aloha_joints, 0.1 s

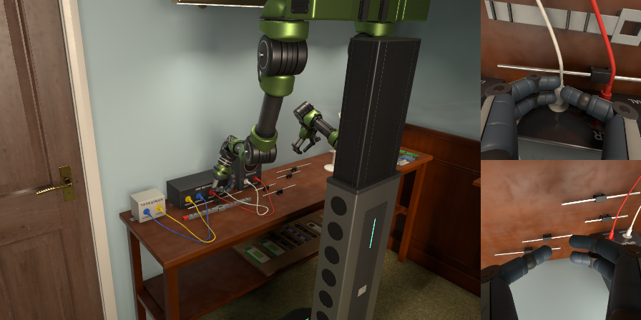R joints 1 -12 121 -37 -96 -93, 418 -287 194, 22 6 -97, 3 100 6, 21, tips 0 -19 130, 12 18 131, -12 18 130. L joints -21 16 64 -32 -89 -67, 536 94 39, 6 -13 -99, 5 99 -13, 1, tips 0 8 126, 12 -9 130, -12 -11 131. Torso joints 789. Base. Camera -737 1010 820, 73 -58 -37, -61 -79 2
[-0.361, 0.282, 1.121, -0.557, -1.548, -1.175, 0.01, 0.000, 0.008, 0.126, 0.012, -0.009, 0.130, -0.012, -0.011, 0.131, 0.025, -0.210, 2.120, -0.642, -1.681, -1.624, 0.16, 0.000, -0.019, 0.130, 0.012, 0.018, 0.131, -0.012, 0.018, 0.130, 0.789, 0.000, 0.000, 0.000]

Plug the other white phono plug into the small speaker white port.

[-0.363, 0.272, 1.141, -0.558, -1.547, -1.170, 0.00, 0.000, -0.013, 0.108, 0.012, 0.010, 0.117, -0.012, 0.009, 0.118, 0.025, -0.208, 2.118, -0.642, -1.682, -1.624, 0.16, 0.000, -0.020, 0.130, 0.012, 0.018, 0.131, -0.012, 0.019, 0.130, 0.789, 0.001, 0.000, 0.000]
